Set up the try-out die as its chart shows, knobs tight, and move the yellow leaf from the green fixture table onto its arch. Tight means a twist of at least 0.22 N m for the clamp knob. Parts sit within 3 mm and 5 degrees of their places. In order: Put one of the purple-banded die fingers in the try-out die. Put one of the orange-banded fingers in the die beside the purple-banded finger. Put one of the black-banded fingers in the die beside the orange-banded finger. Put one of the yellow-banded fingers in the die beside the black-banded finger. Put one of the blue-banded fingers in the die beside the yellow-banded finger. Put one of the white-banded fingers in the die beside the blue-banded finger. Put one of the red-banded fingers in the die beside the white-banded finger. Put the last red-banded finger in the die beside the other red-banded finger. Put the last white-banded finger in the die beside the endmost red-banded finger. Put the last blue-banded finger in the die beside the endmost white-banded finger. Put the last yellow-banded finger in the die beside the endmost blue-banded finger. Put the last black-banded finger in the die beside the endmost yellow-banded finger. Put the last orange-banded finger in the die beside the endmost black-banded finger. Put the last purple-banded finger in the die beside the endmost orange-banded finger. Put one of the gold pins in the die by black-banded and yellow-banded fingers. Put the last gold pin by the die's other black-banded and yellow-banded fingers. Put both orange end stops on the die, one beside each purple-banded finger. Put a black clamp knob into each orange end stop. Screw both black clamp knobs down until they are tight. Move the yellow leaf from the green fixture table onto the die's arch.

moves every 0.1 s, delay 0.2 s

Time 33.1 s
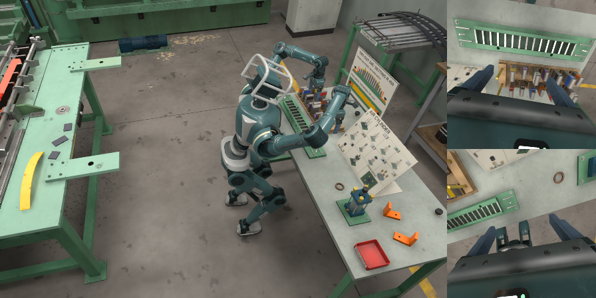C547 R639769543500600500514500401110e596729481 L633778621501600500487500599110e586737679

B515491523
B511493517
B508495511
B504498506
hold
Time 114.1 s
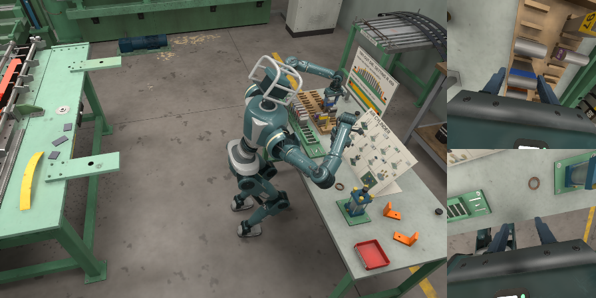C547 R639784508500600500523500403054e605760449 L675822650500600500402500478064e605762678

L500500500500501500460
L500500500500501500460
L500500500500500500460
L500500500500500500460
L500498500500500500490
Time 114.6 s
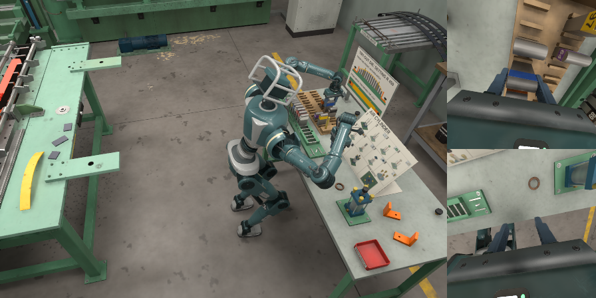C547 R638784508500600500523500403054e605760449 L675823650500600500402500479050e605762678

L500492500500500500490
L500483500500500500490e498489497
L500468498
L497456495
L492455491
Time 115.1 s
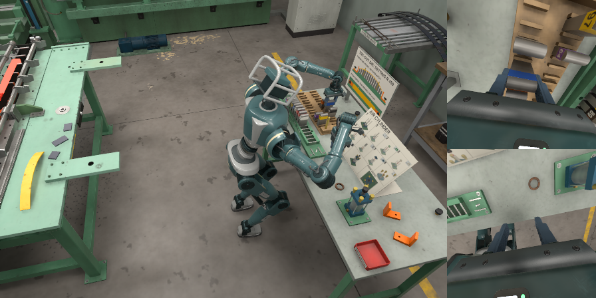C547 R639784509500600500523500403054e605761449 L675821650500600500402500479050e605761678

L487460487
L481466482
L476469477
L471473472
L466476467e486482500
